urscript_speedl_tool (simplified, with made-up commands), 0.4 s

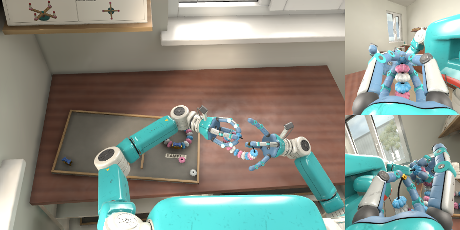R 285 855 491, -89 -42 -18, -46 81 37, 6, tips 0 -9 123, 76 0 122, 0 10 123, -76 0 122. L 240 852 517, 80 -30 -52, -57 -64 -51, 21, tips 0 17 123, 17 0 123, 0 -17 123, -17 0 123. Base. Camera 1080, 3 82 57, 100 -4 0

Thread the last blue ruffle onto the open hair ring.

right: speedl(in_tool([0.000, 0.000, 0.000, 0.00, 0.00, 0.00]), a=5)
right: rq_move(255)
right: set_thumb([0.000, 0.000, 0.000])
right: set_index([0.000, 0.000, 0.000])
right: set_middle([0.000, 0.000, 0.000])
right: set_ring([0.000, 0.000, 0.000])
left: speedl(in_tool([0.000, 0.000, -0.003, 0.00, 0.00, 0.00]), a=5)
left: rq_move(212)
left: set_thumb([0.000, 0.017, 0.006])
left: set_index([0.019, 0.000, 0.006])
left: set_middle([0.000, -0.019, 0.006])
left: set_ring([-0.019, 0.000, 0.006])
set_base([0.000, 0.000, 0.000])
